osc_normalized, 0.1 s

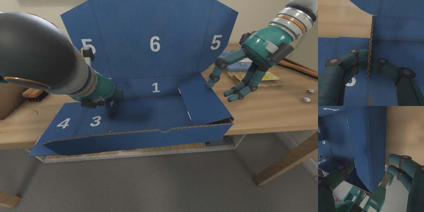R 461 -163 853, -5 52 -86, 8 -85 -52, 60, tips 0 -39 146, 12 38 146, -12 38 146. L 476 146 809, 64 7 -77, 10 -99 0, 0, tips 0 4 142, 12 -9 145, -12 -10 145. Base. Head 0 42. Camera 191 0 1037, 74 0 -67, 0 -100 0

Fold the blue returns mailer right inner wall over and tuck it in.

[-0.007, 0.069, -0.031, -0.026, 0.001, -0.012, 0.14, 0.000, 0.022, 0.000, 0.000, -0.027, 0.000, 0.000, -0.027, 0.000, 0.000, 0.000, 0.000, 0.000, 0.000, 0.000, 1.00, 0.000, 0.000, 0.000, 0.000, 0.000, 0.000, 0.000, 0.000, 0.000, 0.000, 0.000, 0.000, 0.000, 0.000]
